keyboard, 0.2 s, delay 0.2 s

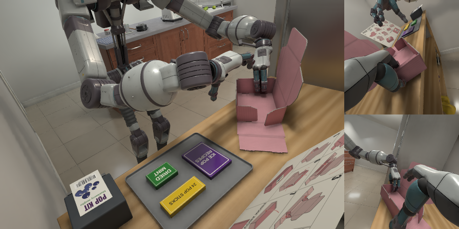R 160 320 677, 25 82 51, 77 -49 42, 119, tips 21 -24 145, 30 139 148, 6 140 149. L 329 449 847, 4 99 -15, 29 13 95, 4, tips 23 -48 152, 30 -73 154, 6 -72 154. Base. Camera 1363, -7 54 84, 99 14 0

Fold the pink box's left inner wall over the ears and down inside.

R> d7 r3 w12 k5 q5 l4 thumb 0 3 1 index 0 -4 1 middle 0 -1 0 L> d3 s3 x4
